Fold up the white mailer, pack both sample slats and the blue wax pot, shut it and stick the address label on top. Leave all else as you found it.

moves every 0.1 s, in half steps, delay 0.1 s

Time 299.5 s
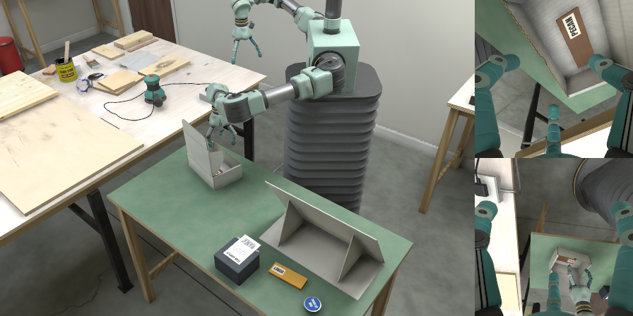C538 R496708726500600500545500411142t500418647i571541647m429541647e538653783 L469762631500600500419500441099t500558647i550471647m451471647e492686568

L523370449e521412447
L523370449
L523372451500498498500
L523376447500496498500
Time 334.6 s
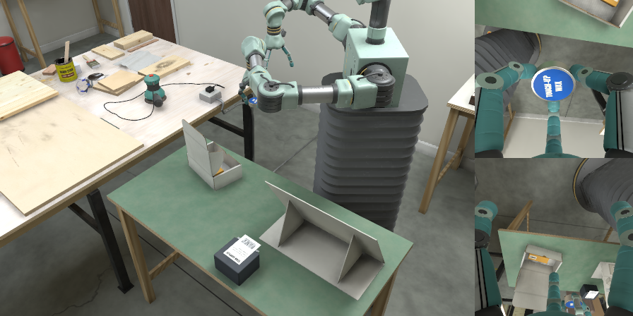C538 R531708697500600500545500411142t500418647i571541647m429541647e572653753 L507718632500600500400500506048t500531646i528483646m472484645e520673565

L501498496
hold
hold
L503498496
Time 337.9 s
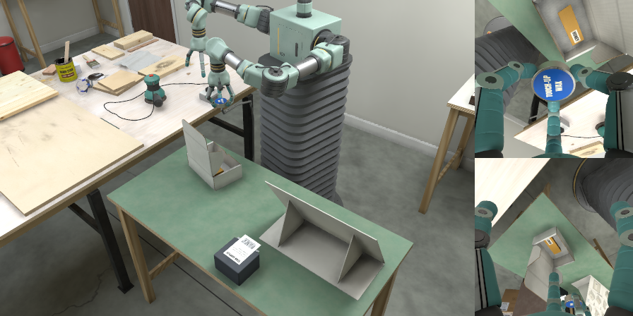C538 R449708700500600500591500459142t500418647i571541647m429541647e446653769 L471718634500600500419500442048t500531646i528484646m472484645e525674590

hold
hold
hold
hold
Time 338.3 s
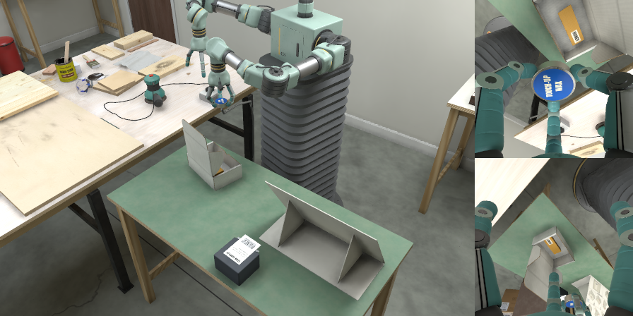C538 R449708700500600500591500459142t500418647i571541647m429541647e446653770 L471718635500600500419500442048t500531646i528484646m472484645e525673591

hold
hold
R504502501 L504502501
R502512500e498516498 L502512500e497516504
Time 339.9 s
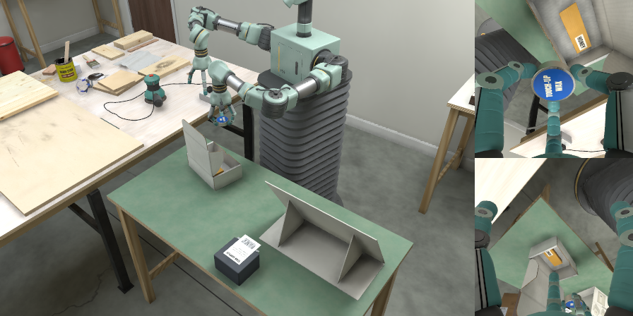C538 R449732700500600500591500459142t500418647i571541647m429541647e446677770 L471742635500600500419500442048t500531646i528484646m472484645e525697591

R502552500e499556496 L504552501e498556502
R502552500e498556498 L504552501e498556502
R502550500e498554498 L502550500e498554502
R504548501e499552496 L502550500e498552502
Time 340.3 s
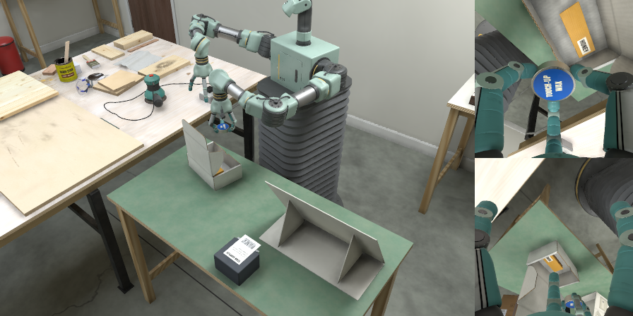C538 R449742700500600500591500459142t500418647i571541647m429541647e446686770 L471752635500600500419500442048t500531646i528484646m472484645e525706591

R504548499e499552496 L502548500e498552502
R504550499e499554496 L504550499e498554502
R504552499e499556496 L504552499e498556502
R502552500e499556496 L504552499e498556502
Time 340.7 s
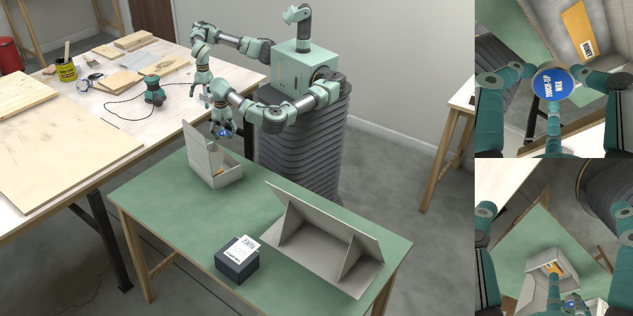C538 R449751700500600500591500459142t500418647i571541647m429541647e446695770 L471761635500600500419500442048t500531646i528484646m472484645e525715591

R502546500e498552498 L504546501e498552502
R502536500e501544496 L502536500e498542502
R504522499e500530498 L502522500e497530504
Re499520496
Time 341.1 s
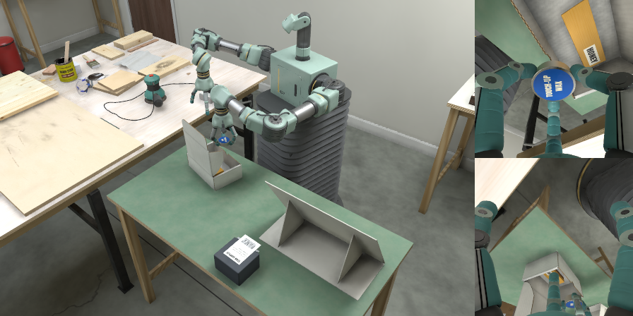C538 R449759700500600500591500459142t500418647i571541647m429541647e446704770 L471769635500600500419500442048t500531646i528484646m472484645e525724591

hold
hold
hold
R502500500
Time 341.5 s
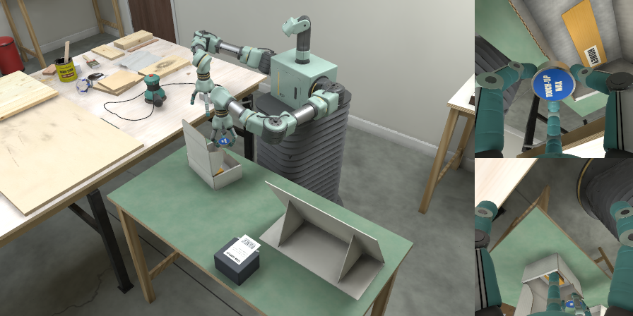C538 R449760700500600500591500459142t500418647i571541647m429541647e446706770 L471770635500600500419500442048t500531646i528484646m472484645e525726591

hold
Li464522477m535523477
L480514488
L446536472
L429560464
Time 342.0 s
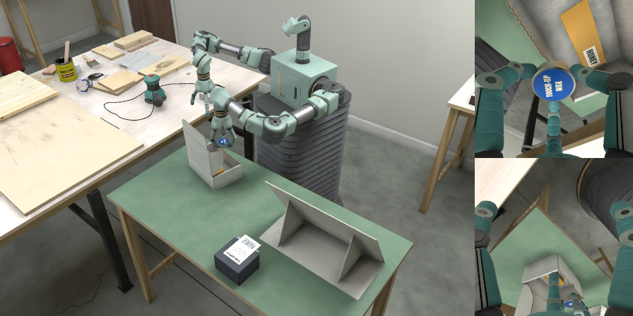C538 R449761700500600500591500459142t500418647i571541647m429541647e446706770 L469772634500600500419500442048t500532646i528484646m472484645e524726591

L433578464
L456584474
L476582484t500474489i467520481m532521481
L493566493t500488496i484510494m516510494
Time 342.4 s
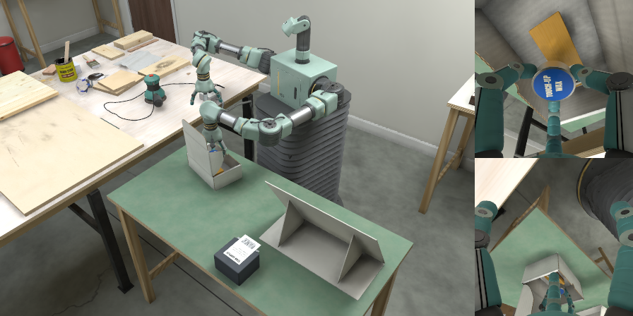C538 R449761700500600500591500459142t500418647i571541647m429541647e446706770 L458785628501600500419501442048t500532646i528484646m472484645e521732595

L501548496t500501500i500500501m500500501
L502526498t500501500i501499500m499499500
Lt500502500i502498500m498498500
Lt500503499i503498499m497498499
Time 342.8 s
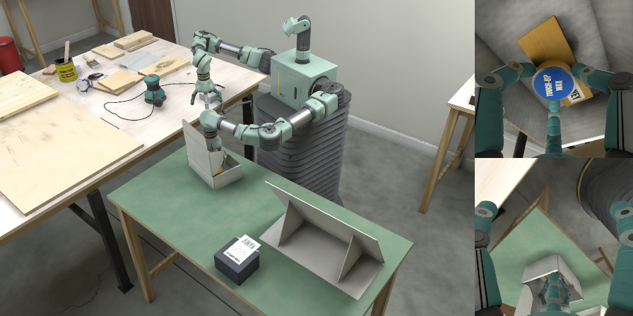C538 R449761700500600500591500459142t500418647i571541647m429541647e446706770 L458793628500600500419500442053t500534646i530483647m470483646e521738596

Lt500510500i508495500m491495500
Lt500510500i508496500
Lt500507501
hold
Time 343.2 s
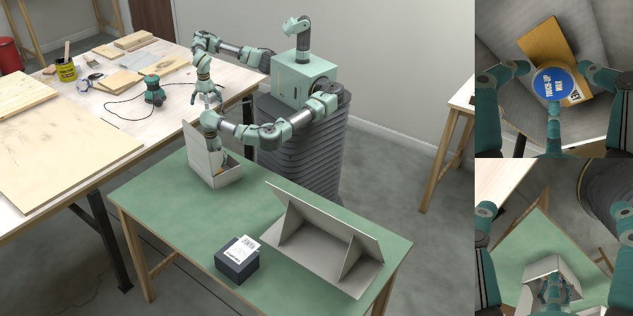C538 R449761700500600500591500459142t500418647i571541647m429541647e446706770 L458793628500600500419500442070t500543646i537479646m463479646e521738596

hold
L504496501
L504494501
L504478501
L504460501
L511434504
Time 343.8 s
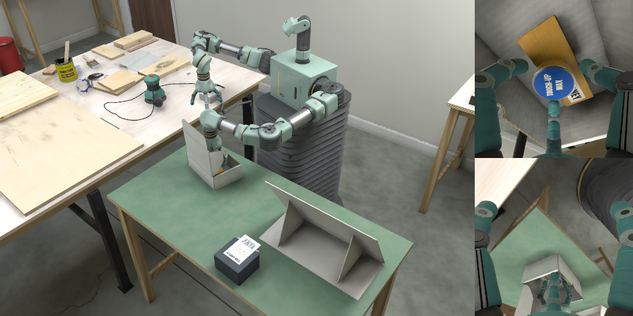C538 R449761700500600500591500459142t500418647i571541647m429541647e446706770 L458792628500600500419500442073t500545647i539478646m462478646e521738596

L520416512
L541404523e506448487
L559404536e509452485
L557426532e508468487
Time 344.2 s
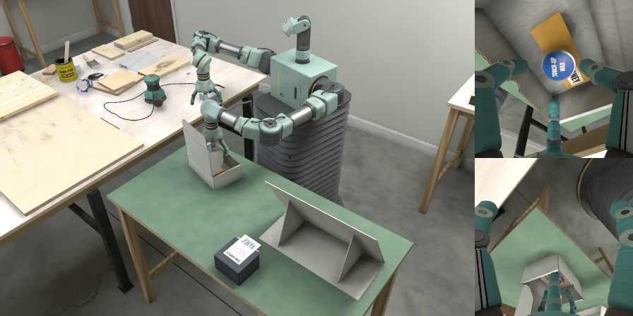C538 R449761700500600500591500459142t500418647i571541647m429541647e446706770 L460780629500600500419500442073t500545647i539478646m461478646e521730595

L537454521
hold
hold
hold
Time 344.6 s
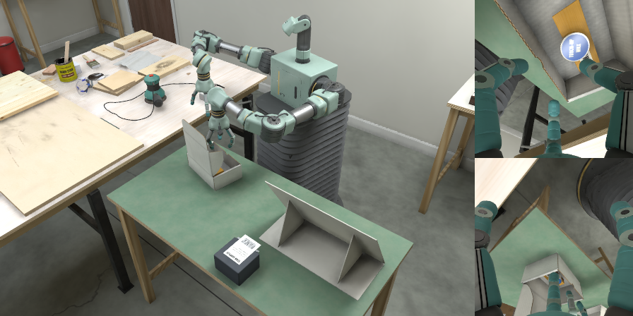C538 R449761700500600500591500459142t500418647i571541647m429541647e446706770 L467771634499600500419499442073t500545647i539478646m461478646e523725592

hold
R505464472499490506500t500506500i495497500m505497500 L525496482505508505500t500495500i496502501m504502501
R505430444498480510500t500512500i490494500m511494500 L547496463510518512500
R506402418499472516500t500511500i490494500 L564496446516526515500t500495500i496502500
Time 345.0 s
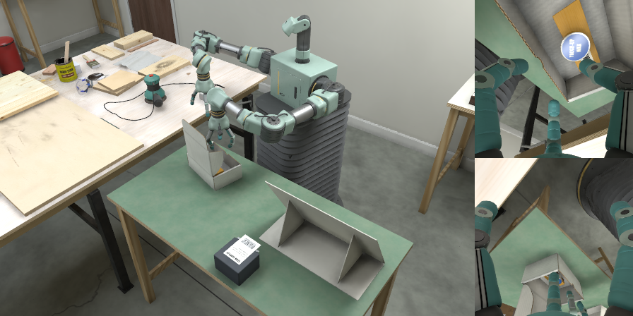C538 R449760699500600500592500460142t500419647i570541647m430541647e446705769 L468771634500600501418500442072t500544647i538478646m462478646e524726592

R505398410499470516500t500509499i491494499m509495499 L569496441519530518500t500496499i495503499m505503499
R505400410499470518500t500506500i497498500m503498500 L567496442519530518500t500490498i487507497m513507497
R503406409497468518500t500506500i496498500m503498500 L560498445517530517500t500500501i499500500m501500500
R502420403497466520500t500501501i496498501m504497501 L550504446517528519500t500502501
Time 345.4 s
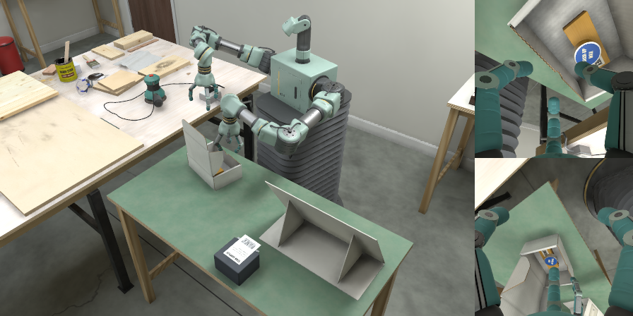C538 R449744685491600499597508476118t500433647i558533647m442534647e446693755 L478770624491599511410497456057t500537646i532482646m469482646e538731578

R502434391497462520500t500508502i480488501m519488501 L540508444517526521500t500505501
R504448383496458522500t500501500i498499500m502499500 L534514443518524523500
R505452377498458524500t500504500i494497500m505497500 L530516440518522525500
R504454379496456524500t500498499i508505499m492505499 L528518442518522525500
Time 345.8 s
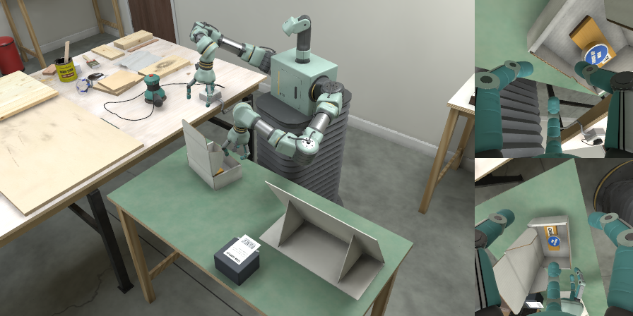C538 R449732667481598494598519497097t500439648i547527648m453527648e449683739 L485772615482596523405489470061t500539647i533481646m467481647e554737570

R502456379496458524500t500499499m495503499 L526518444518522523500
R502466381496456524500t500498499i506503499 L518516452517520521500
R502480381496456524500 L511516461513516516500
R500500378496456524500 L500514476
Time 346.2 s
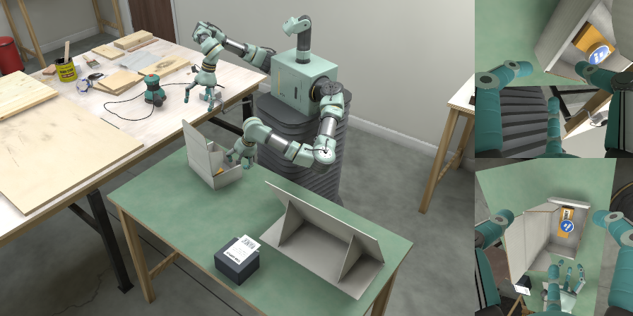C538 R449725646470595487592532521109t500437647i554531647m446531647e454678723 L489775606473589536404479481061t500539647i533480646m467480647e569744565

R498518380496456524500 L490514486
R497534384496458524500 L485514493
R494546393496462522500 L482516497
R486566418495474515500 L480518497e480518509
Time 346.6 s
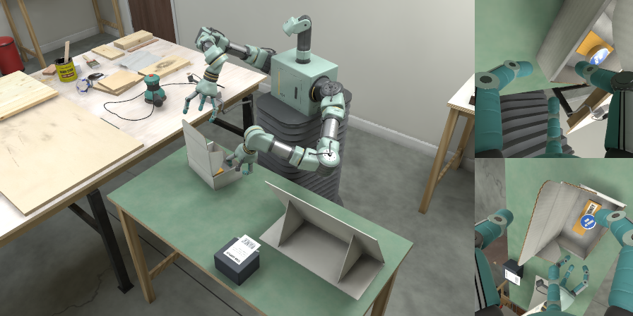C538 R448727624462590477579544543111t500436647i555532647m445532647e458680707 L488778602471587541404475484061t500539647i533480646m467480647e571747565

R475584443497486508500 L481522495
R471590467 L485528495
R471582479 L488532498
R478570486 L496534497
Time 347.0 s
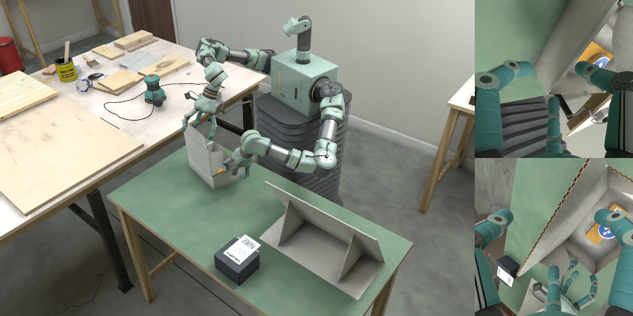C538 R445739612460587471570549551111t500436647i555532647m445532647e457689699 L485782601471587541404475484061t500539647i533480646m467480647e569750567

R481558491 L503532496
R487538494 L505534497
hold
Li499501500
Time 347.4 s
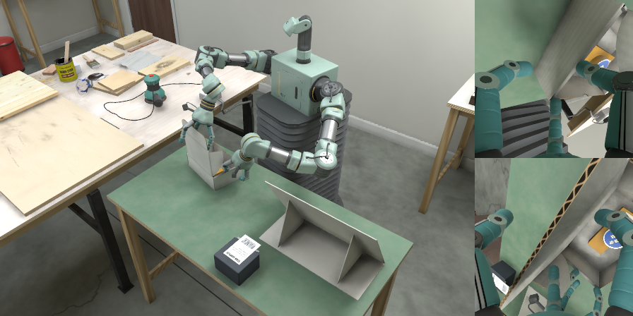C538 R442750610460587471570550551111t500436647i555532647m445532647e455697696 L485784600469586542405473485063t500541647i533480646m464483646e570751567

L498530498t500494499i494504499m508500500
Lt500490498i488507497m513503498
Lt500487497i485509495m517506497
Li491505497
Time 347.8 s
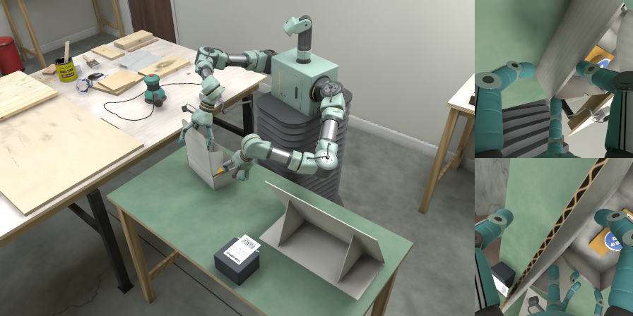C538 R441751609460587471570550551111t500436647i555532647m445532647e455697696 L484784600469585542405473485060t500540646i529483646m463483645e570752567

Lt500491499i499501500m514504499
R498498498 Lt500494500i506497502m510501500
Lt500496501i508496503m507499501
Lt500497500i507496502m506498500
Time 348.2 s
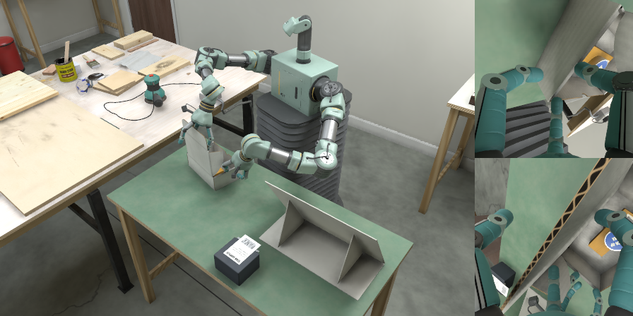C538 R441751609460587471570550551111t500436647i555532647m445532647e455697696 L484784600468585542405472485051t500538646i522488644m465486645e570752567

R498500500 Lt500498501i506496502m505497501
Lt500498500m504496501
Lt500499500i503498500
Li502499500m503495501
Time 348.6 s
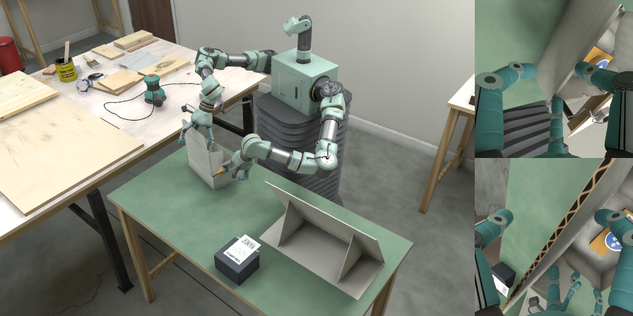C538 R441751609460587471570550551111t500436647i555532647m445532647e455697696 L484784600468585542405472485058t500539646i530483646m465486645e570752567

R493506495499500504500 Li502499500
R482518487495500507500 Lt500499501
R478526484489500516500 Lt500497501i499500500m505496501
R485524491481500527500 Lt500496500i497502499m506497500
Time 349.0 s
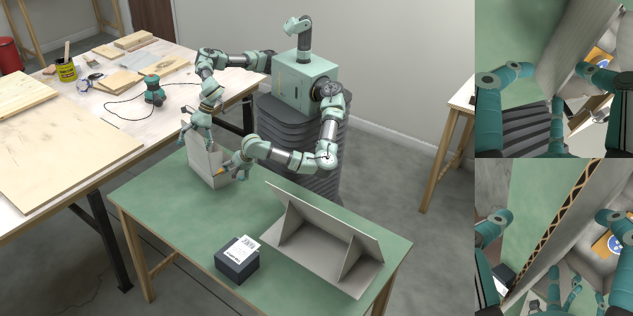C538 R439752608457585469569552550111t500436647i555532646m445532647e455698695 L484784600468585542405472485059t500539646i531482646m465487645e570752567

R502518502476500534500
R514514513474500534500i499499500 Li499501500m506497501
R523522518477498529500 Lt500497500i501499500m505496501
R527534521484498522500t500502500i499497500m501498500 Lt500498501i502499501m504496502
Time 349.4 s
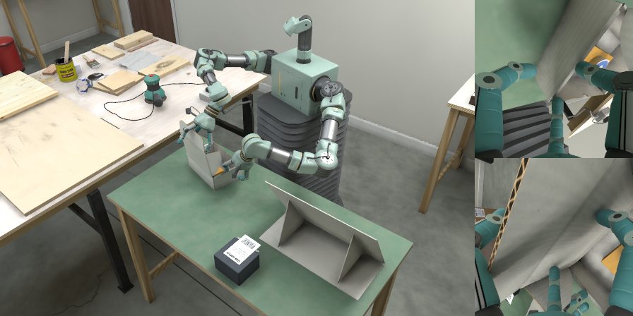C538 R439753608445573461559568543114t500435646i556534646m444533646e453700698 L484784600468585541405472485057t500539646i529483645m465487645e570752567

R525548520492500513500t500503501i498497501
R521566518497500506500t500505501i498497501 Lm504495501
R509580510t500507502i499499501 Li501499500m503494501
R492570497e498532486 Lt500498500i501499500
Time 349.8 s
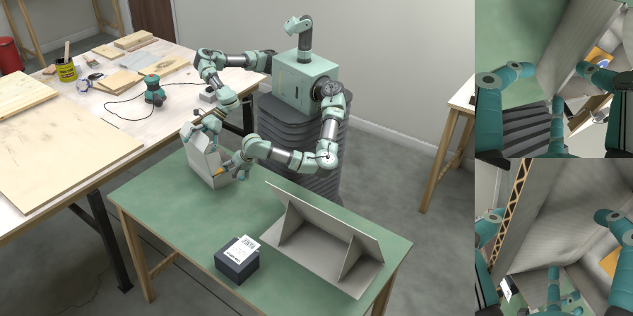C538 R444759611438564455552577538111t500435646i555531647m445532646e452701699 L484784600468585542405472485059t500540646i531482646m465487645e570752567

R480554486t500504501i500501500e505516483
R473544481e507512481 Li501499500m503495501
R482530489t500511502
R503510505t500514502
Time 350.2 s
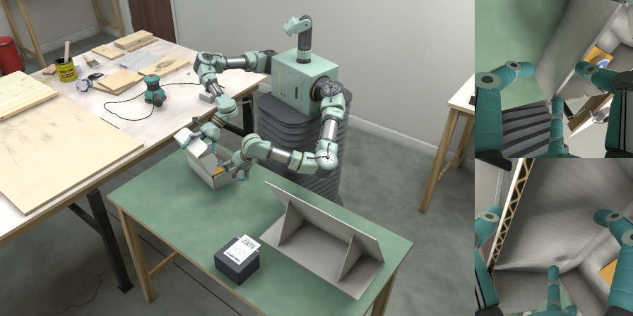C538 R440766609437563454551578537116t500428645i555532647m445532646e452704697 L484784600468585542405472485060t500539646i532481646m465487645e570752567

R525486520t500517503 Lt500497500i498502500m505496501
R537464531t500519503 Lt500496500i497502499m506497501
R541448531t500519502 Li496502499m507497501
R539436531 Li498501500m506497501
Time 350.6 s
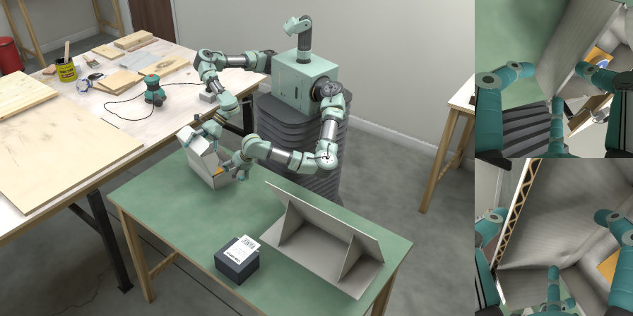C538 R444762611437563454551578537110t500437647i555532647m445532646e453701697 L484784600468585542405472485058t500539646i530483646m465487645e570752567

R545424534t500508500 Lt500497500i501500500m505496501
R559416545t500500499 Lt500498500m504496501
R572412553t500492499 Li502499500
R579412558t500489499 Lt500499501i502499501
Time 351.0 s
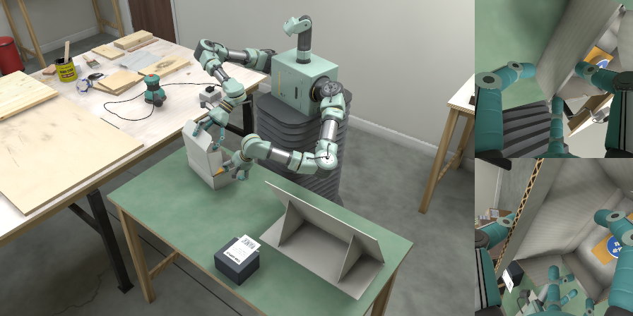C538 R452750618438564455552577538103t500447647i555532647m445532646e455691701 L484784600468585542405472485058t500539646i530483646m465486645e570752567

R565420548508502491500 Lm503495502
R538430529516502478500 Lt500497500i499500500m505496501
R507442505526502466500t500498500
R484450489532500457500 Lt500497500i499500499m504495501
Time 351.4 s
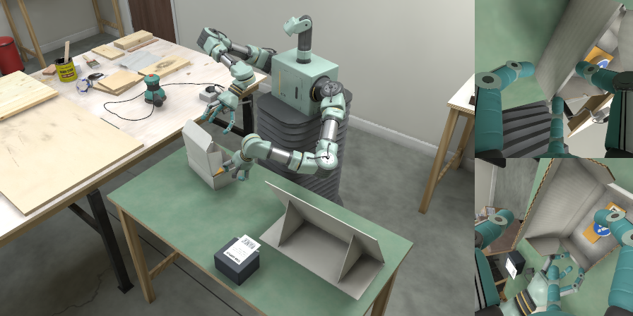C538 R463737625442570458557571541110t500437646i555532647m445532646e459679706 L484784600468585542405472485059t500539646i531482646m465487645e570752567

R473456481537500451500 Lt500498500i501500500
R471458479537500448500 Lm503495501
R477466480530498456500 Lm504495501
R488478488517498472500 Lt500497501i499500500m505496501
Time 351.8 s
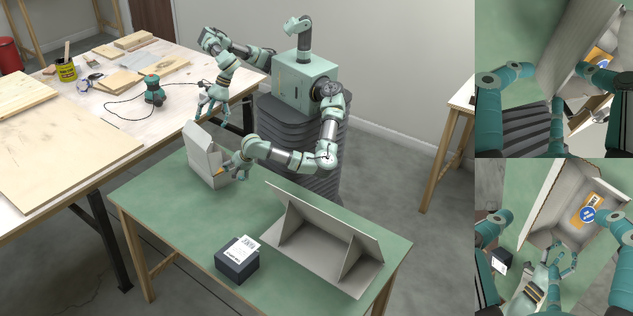C538 R459730623465590476573543553110t500436647i555532647m445532646e460678705 L484784600468585542405472485059t500539645i531482646m465486645e570752567

Lt500496500i497501499m507497500
Lt500495500i496502499m508498500
Lt500496500i498501499m507497500
Lt500497500i500500501m506497501
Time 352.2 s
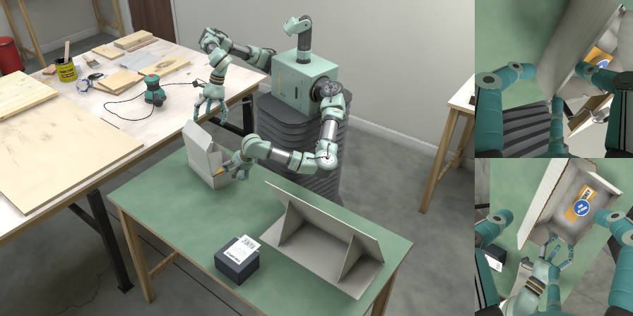C538 R458728622473594480576534555110t500436647i555532647m445532646e461678703 L484784600468585542405472485057t500539646i529483645m465486645e570752567

R493502495502500500500 Lt500498500i502499501m504496501
R464508474505500493500 Lt500498501i503498501
R433518450511500486500 Lt500499501m503495502
R421520442513500484500
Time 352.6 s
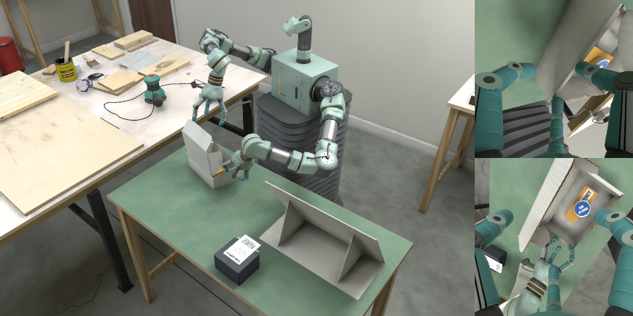C538 R456729620474595481577532556110t500436647i555532647m445532646e462679701 L484784600468585542405472485058t500539646i530482646m465487645e570752567

R428520445511500486500e529548416 Li502499500
R441516455510500488500e536548417
R446516462508500489500
R454518470508500489500 Lm503495501
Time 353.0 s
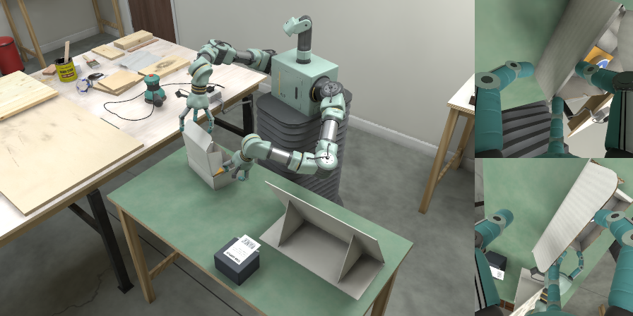C538 R444732611483598488579520558111t500436647i555532647m445532646e466686688 L484784600468585542405472485060t500539646i532481646m465487645e570752567

R465520478508500491500 Lt500498500i499501500m504495501
R480522486506500491500
R496524497505500493500i501499500 Lt500497500i498501500m505496501
R511528508505500495500 Li498501500
